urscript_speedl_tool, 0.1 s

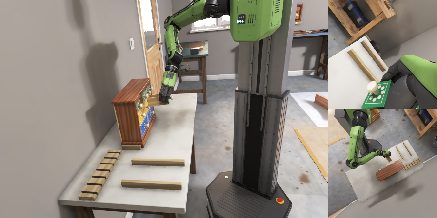R -37 430 1046, -36 93 -1, -11 -5 -99, 46, tips 15 15 124, 20 76 125, 4 76 125, -12 76 122. Base. Camera 663, -5 42 91, 99 11 0

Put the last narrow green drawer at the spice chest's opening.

speedl(in_tool([-0.005, 0.000, 0.003, 0.00, 0.00, 0.00]), a=5)
rq_move(173)
set_thumb([0.000, 0.000, 0.000])
set_index([0.000, 0.000, 0.000])
set_middle([0.000, 0.000, 0.000])
set_ring([0.000, 0.000, 0.000])
set_base([0.000, 0.000, 0.00])
